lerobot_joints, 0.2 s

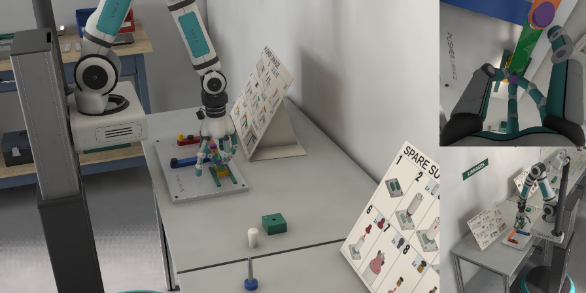R joints 11 20 143 -1 17 28, 371 -63 57, 0 -1 -100, 79 -62 1, 17, tips 0 -15 145, 89 -29 145, 10 14 145, -10 13 145, -89 -29 145. Torso joints 748. Base. Camera 19 -1519 803, 21 88 -42, 96 -27 -7
{"j1.pos": 11.3, "j2.pos": 20.1, "j3.pos": 142.7, "j4.pos": -1.2, "j5.pos": 16.9, "j6.pos": 28.0, "grip.pos": 10, "thumb_x.pos": 0.0, "thumb_y.pos": -15.5, "thumb_z.pos": 144.9, "index_x.pos": 88.7, "index_y.pos": -29.2, "index_z.pos": 144.8, "middle_x.pos": 10.3, "middle_y.pos": 13.6, "middle_z.pos": 145.1, "ring_x.pos": -9.7, "ring_y.pos": 13.1, "ring_z.pos": 145.1, "little_x.pos": -88.7, "little_y.pos": -28.8, "little_z.pos": 144.7, "t1.pos": 748.5, "forward.pos": 0.0, "left.pos": 0.0, "turn_left.pos": 0.0}

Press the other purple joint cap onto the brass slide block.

{"j1.pos": 11.3, "j2.pos": 20.1, "j3.pos": 142.7, "j4.pos": -1.2, "j5.pos": 16.8, "j6.pos": 28.1, "grip.pos": 1, "thumb_x.pos": 0.0, "thumb_y.pos": -3.5, "thumb_z.pos": 137.8, "index_x.pos": 88.8, "index_y.pos": -29.3, "index_z.pos": 144.7, "middle_x.pos": 3.8, "middle_y.pos": 5.0, "middle_z.pos": 139.2, "ring_x.pos": -3.6, "ring_y.pos": 4.6, "ring_z.pos": 139.6, "little_x.pos": -88.8, "little_y.pos": -29.0, "little_z.pos": 144.6, "t1.pos": 749.0, "forward.pos": -0.1, "left.pos": 0.0, "turn_left.pos": 0.0}
